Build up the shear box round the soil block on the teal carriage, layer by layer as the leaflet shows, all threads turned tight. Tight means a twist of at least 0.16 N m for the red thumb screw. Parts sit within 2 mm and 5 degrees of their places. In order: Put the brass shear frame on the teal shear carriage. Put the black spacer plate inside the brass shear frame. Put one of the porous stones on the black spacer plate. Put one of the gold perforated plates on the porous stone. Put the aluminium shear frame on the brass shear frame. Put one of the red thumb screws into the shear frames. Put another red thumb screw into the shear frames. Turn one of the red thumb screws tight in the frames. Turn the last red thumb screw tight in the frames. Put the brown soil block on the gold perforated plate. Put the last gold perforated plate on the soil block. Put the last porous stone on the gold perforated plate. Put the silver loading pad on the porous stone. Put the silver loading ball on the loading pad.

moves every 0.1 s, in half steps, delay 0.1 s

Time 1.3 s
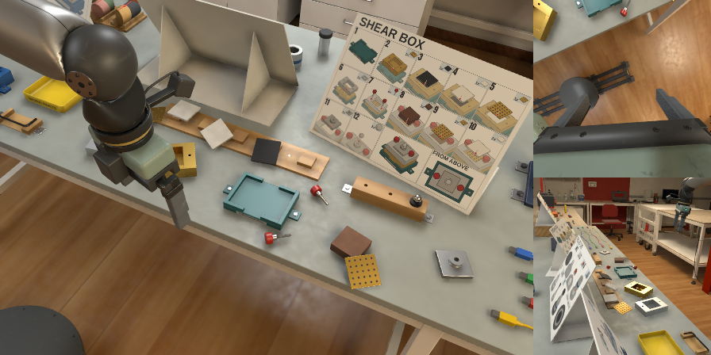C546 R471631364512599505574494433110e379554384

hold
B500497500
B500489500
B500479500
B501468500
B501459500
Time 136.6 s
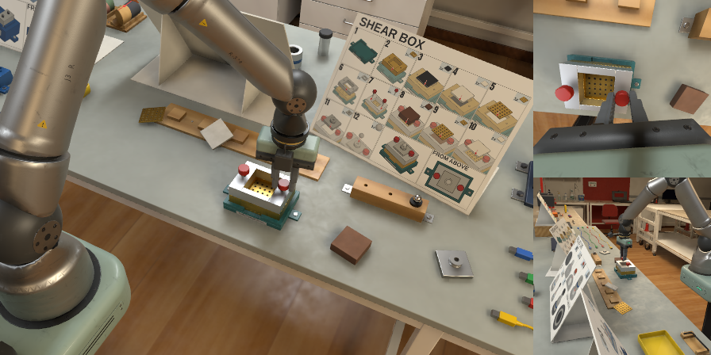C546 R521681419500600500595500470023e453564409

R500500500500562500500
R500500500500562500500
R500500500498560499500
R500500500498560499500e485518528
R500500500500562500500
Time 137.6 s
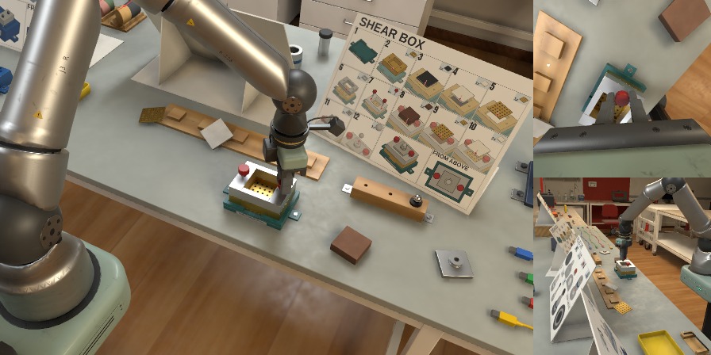C546 R521681419500600500519500402023e447571420

hold
R500502500500502500513
hold
hold
hold
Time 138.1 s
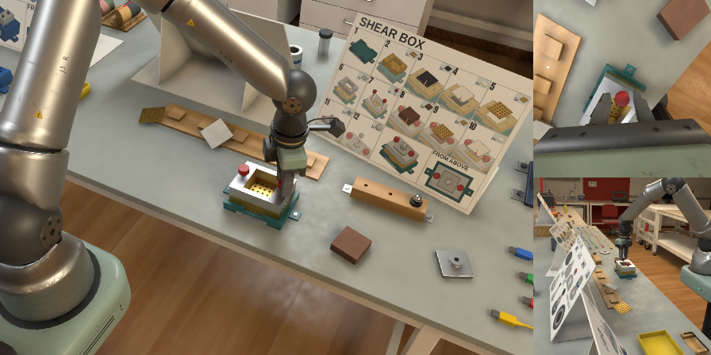C546 R521681419500600500517500401035e447571420

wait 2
R500474500500496500540
R499452497497490501540
R502458489492468505540
R506476483486444508500
R510488480484432511500
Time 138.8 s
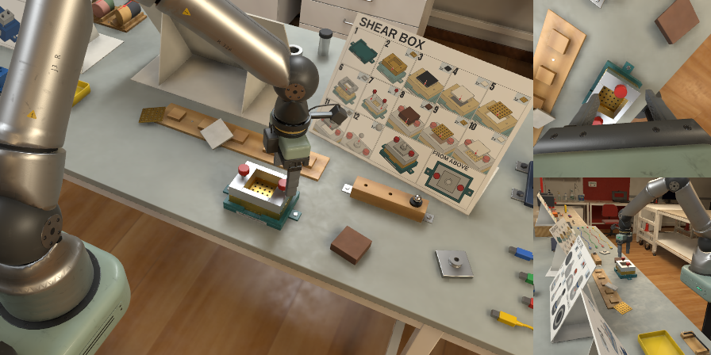C546 R521674418499600497529498404080e445568418

R509494478484428514500
R511498479486428515500
R511500479486428515500
R511502479487428518500
R512502481488428519500
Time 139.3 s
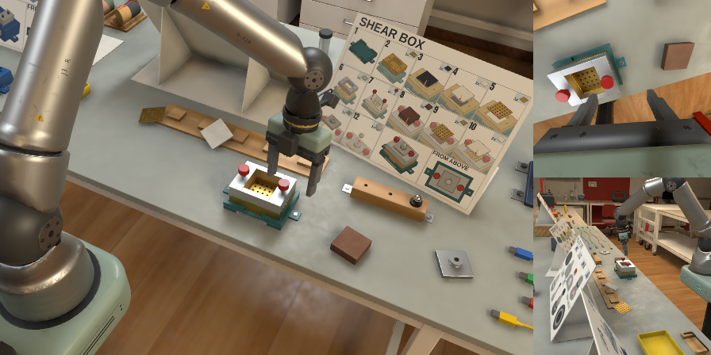C546 R524672412494598480584494446080e450569416

R513502480488430519500
R512502481489430521500
R513502482490428524500
R516502482491430522500
R515502483491430522500
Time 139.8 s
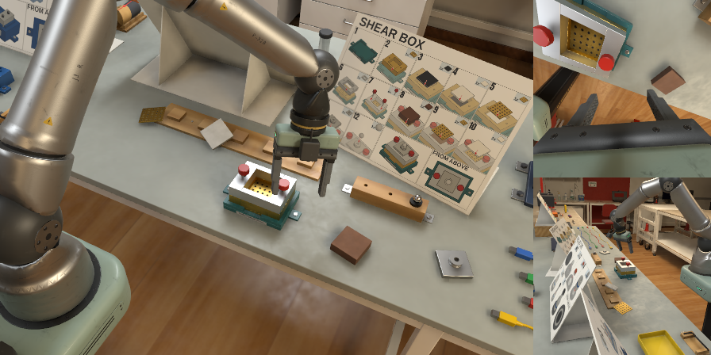C546 R528673406494594465599511513080e456570415

R515504483490430524500
R515504483489430526500
R517504485489430529500
R517504487489432529500
R517504487489432529500
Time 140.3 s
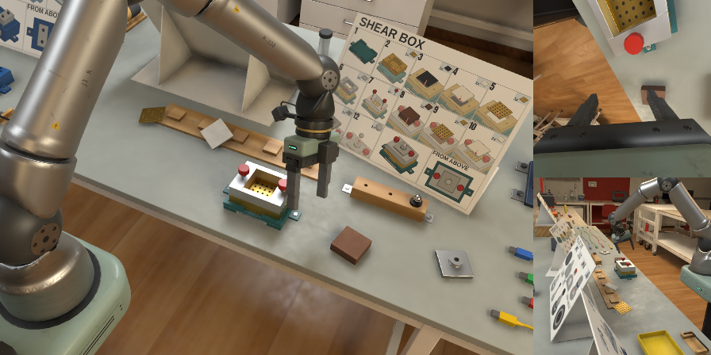C546 R532674402500589454563536569080e460570412

R517504487489430529500
R520504487489430529500
R519506488489432529500
R520506491486432529500
R520506491486432529500
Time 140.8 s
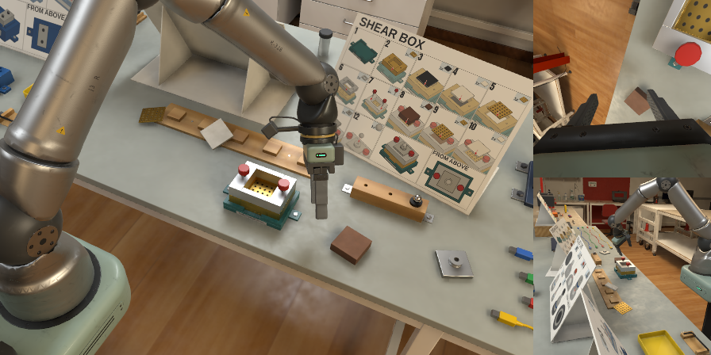C546 R538675398511584447489554583080e464570409

R520506491486432529500
R520506491484432530500
R520508494484434530500
R522508495484432530500
R522508495483432527500
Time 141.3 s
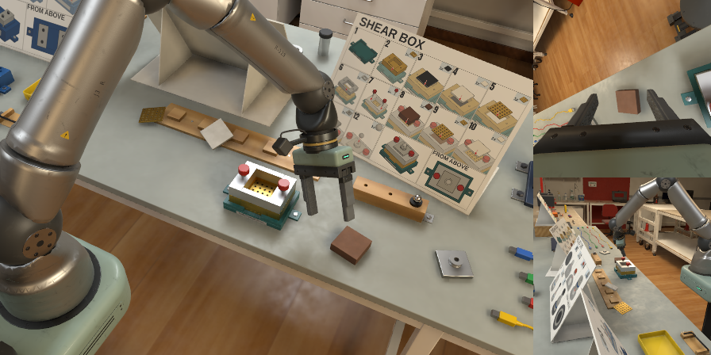C546 R544677396523581445427551546080e467570405

R521508497481434526500
R521508497480432528500
R521510497479432527500
R522510499478434524500
R522512502478434524500
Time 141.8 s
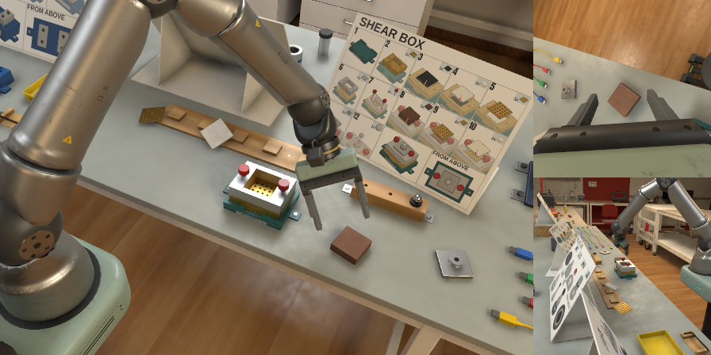C546 R549680395535578449407533487080e469569403

R522514499476434523500
R520518498477436521500
R518520502479442518500
R512524503485458512500
R506528501491476506500
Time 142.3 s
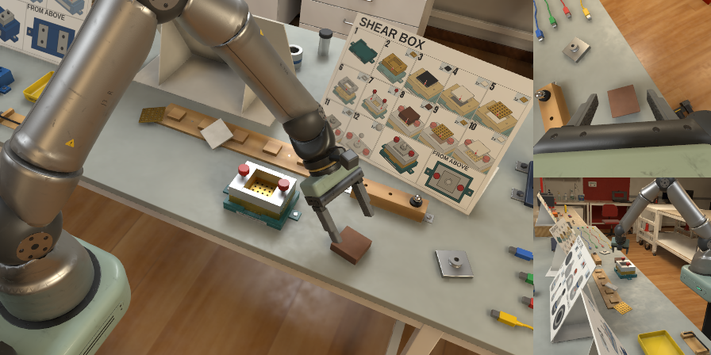C546 R555684395548577458429505429080e472570401

R503518499496490502500
hold
R499500502500500500500
hold
R500502500
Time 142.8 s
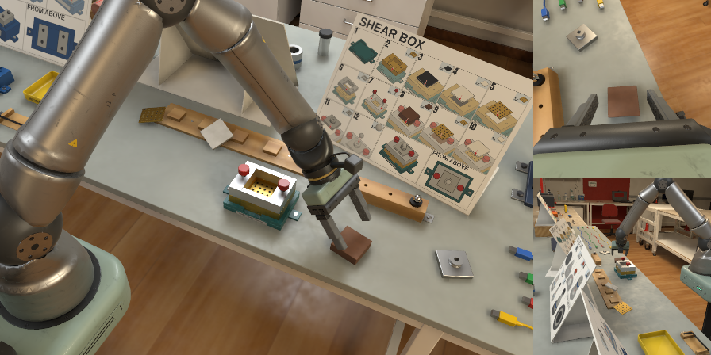C546 R556688395550577460438500422080e473572402

R504516498
R507532497500502500500
R505536496
R501528498
R500516500
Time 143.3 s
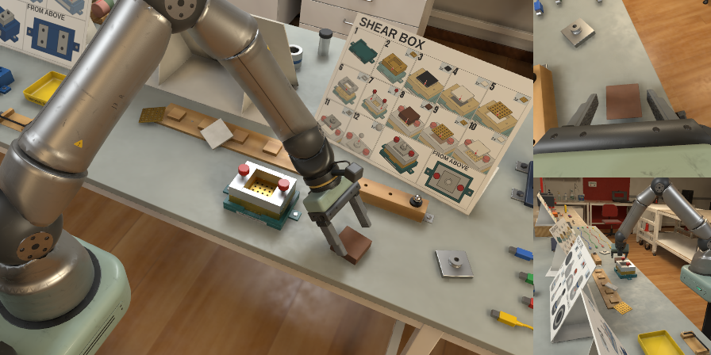C546 R557694395550577459437500422080e476576406

hold
hold
hold
R500500500500500500460
R500500500500500500460
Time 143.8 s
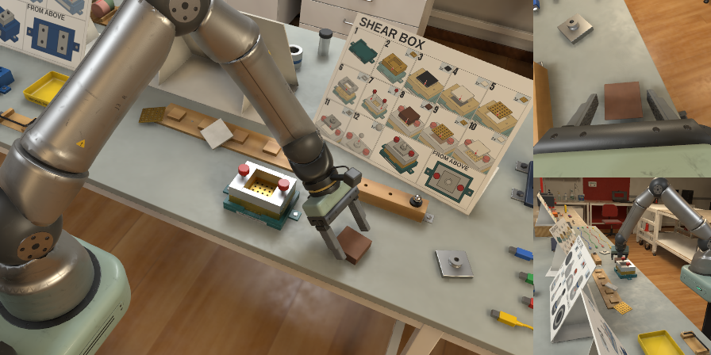C546 R557696395550577460437500422060e477577406

R500500500500500500460
R500500500500500500490
R500500500500500500490
R500500500500500500490
R500486500
R500462500
R487438509502498501500
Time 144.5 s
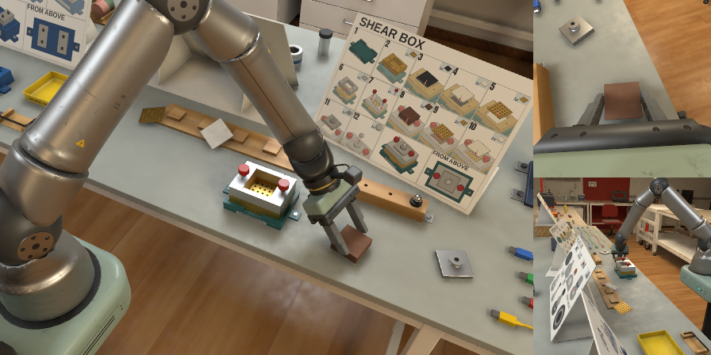C546 R557693395550577460437500422059e476576406

R468422525504496500500
R447420540506494501500
R430430551510492504500
R420442556510490504500
R414450557508488503500
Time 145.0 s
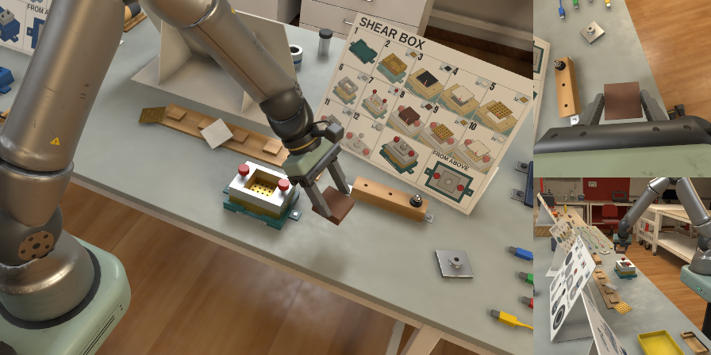C546 R544674404551580468442504419059e462561395

R409460559508486503500
R405468558505486503500
R406482556504486500500
R410500552504486500500
R431520539503488502500
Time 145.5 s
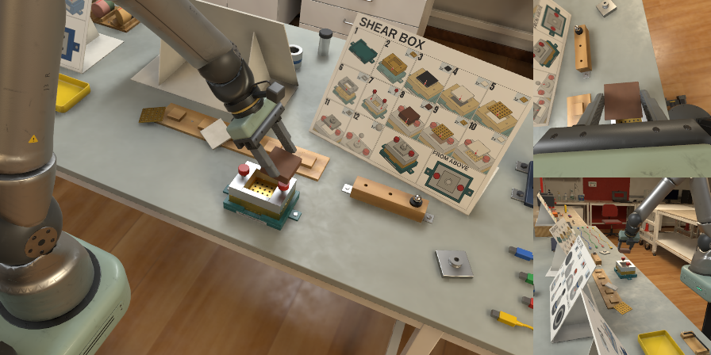C546 R518665420554582480453509412059e445552387

R461534520502494501500
R486530508
R496514502
hold
hold
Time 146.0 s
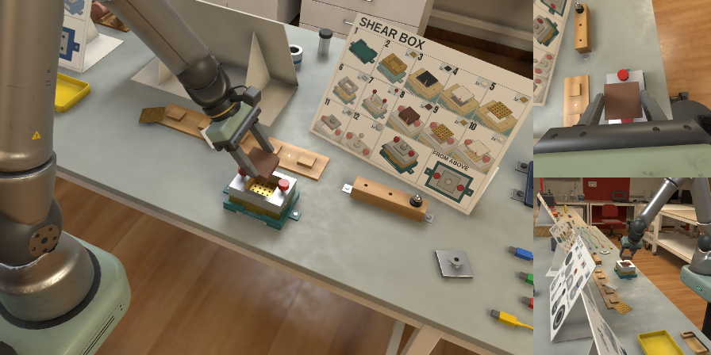C546 R510671424554582483457509410059e443552390

R509506494
R515512488
R511518490500498500500
R504522498
R500524504
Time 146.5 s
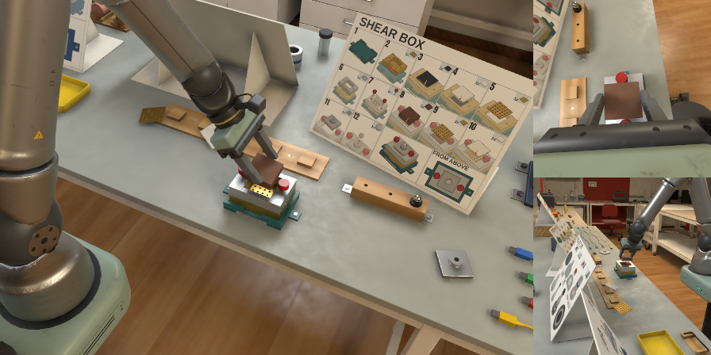C546 R512675423554583483457509410059e445554392

R500524504
R499516502
R500508500
R500502496
R501500494
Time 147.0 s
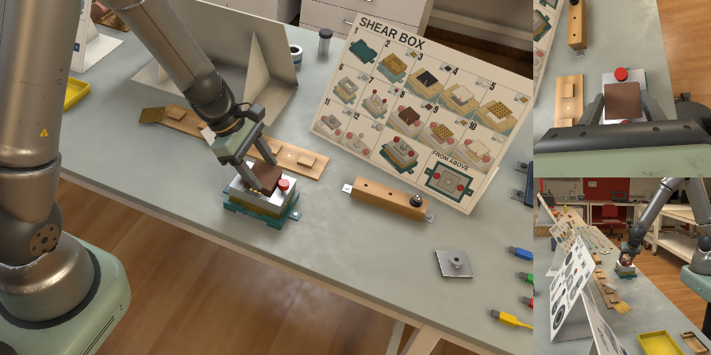C546 R512679423554583483458509410059e447555396

R500500496495500497500
R499502497489500495500
R499504502484500492500
R499506502481500493500
R499510502489500495500
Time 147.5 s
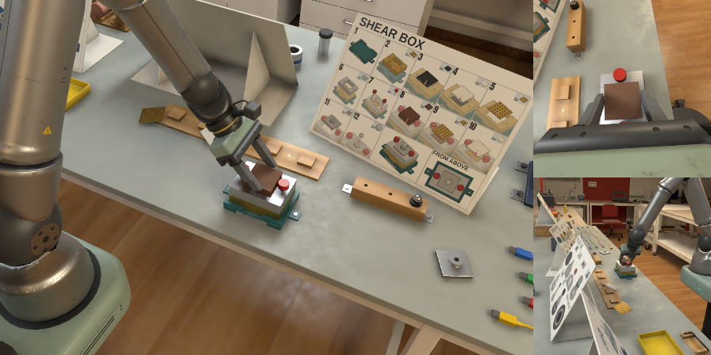C546 R512680423557578476458503409059e447557399

R500512500
R499510502500500500500
R499508502
hold
hold
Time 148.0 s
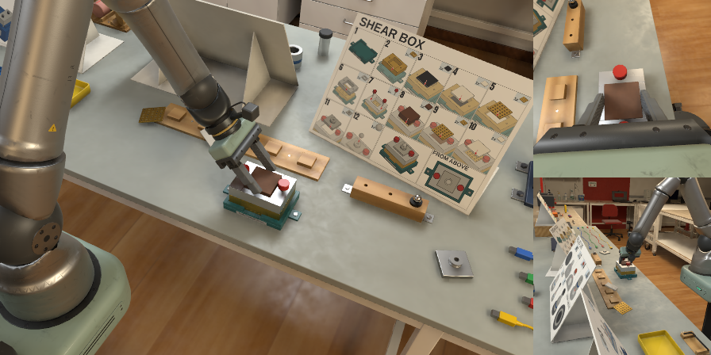C546 R512682423558577473458500409059e448560404

hold
R500500500500500500521
hold
hold
hold
hold
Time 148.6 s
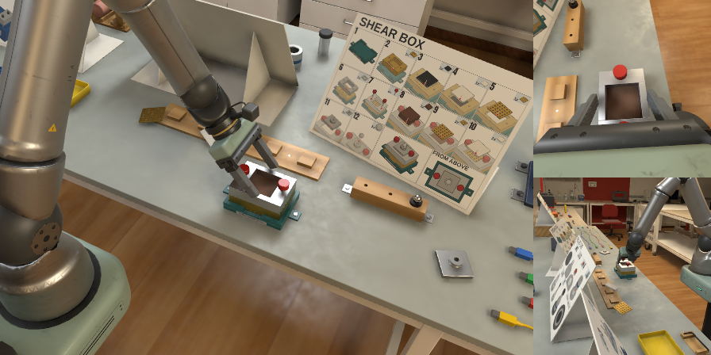C546 R512682423558577473458500409080e448560404

hold
R499488502
R497466505
R483454523498496499500
R460458553498490496500
R441472576496486495500
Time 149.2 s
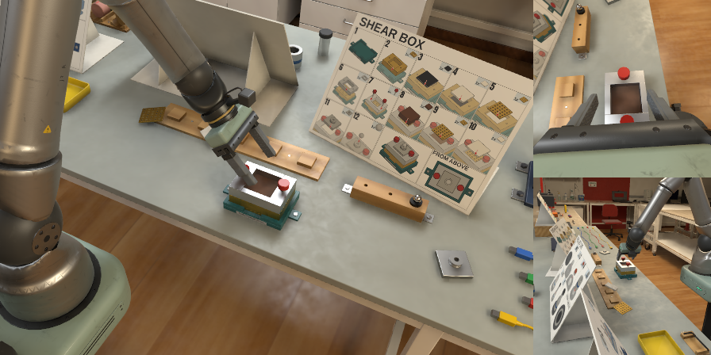C546 R509675427559576474460500408080e445557400

R431486584496486495500
R430496586497486498500
R426502584497484498500e484514533
R423506581497484498500
R423510581498486499500
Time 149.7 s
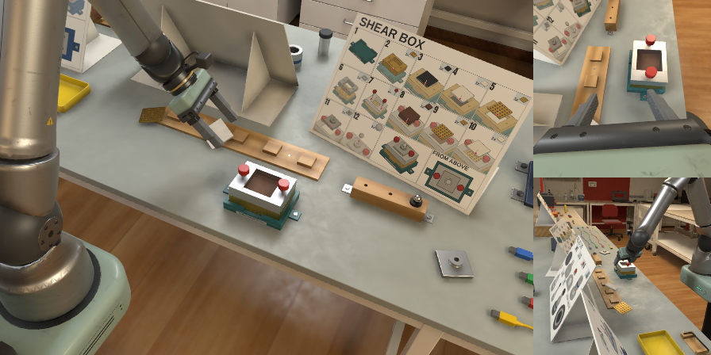C546 R487672452566573481475498403080e437559408

R421514580498486499500
R421516578498486499500
R419518577498486499500
R418522574498486499500
R415526572498486499500
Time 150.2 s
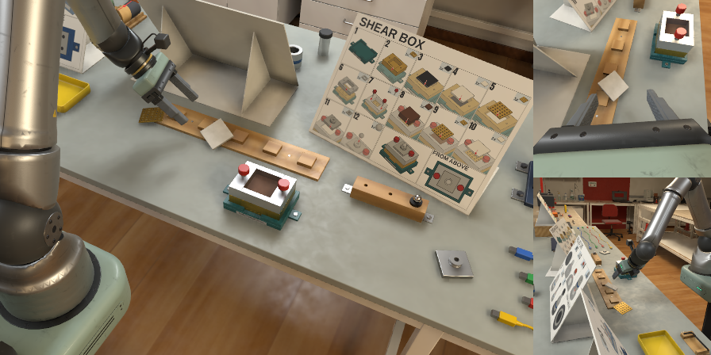C546 R464677474569572489488496401080e430567421

R417528568498486499500
R420532563498488499500
R423538558498488499500
R441540545500490500500
R464536527500494500500
